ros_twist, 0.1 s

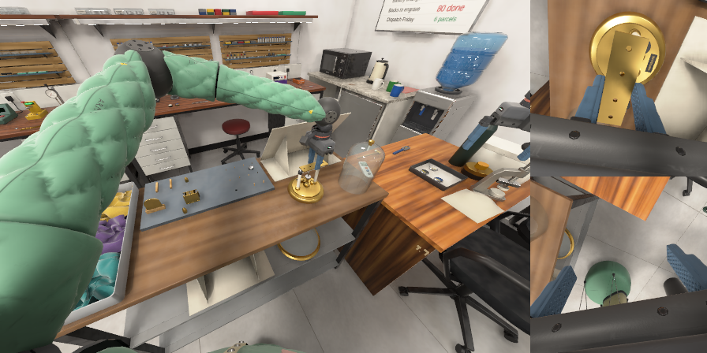R 617 -624 322, 1 0 -100, -40 -91 0, 110. L 721 -156 173, 0 0 -100, 88 47 0, 34. Base. Head 4 41. Camera 147 -1 602, 75 5 -66, 7 -100 -1

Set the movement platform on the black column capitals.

right_twist: {linear: {x: 0.000, y: 0.000, z: 0.000}, angular: {x: 0.00, y: 0.00, z: 0.00}}
right_gripper: {position: 0.110}
left_twist: {linear: {x: 0.026, y: 0.011, z: -0.006}, angular: {x: 0.00, y: 0.00, z: 0.00}}
left_gripper: {position: 0.025}
cmd_vel: {linear: {x: 0.000, y: 0.000}, angular: {z: 0.00}}
head: {pan: 0.00, tilt: 0.00}
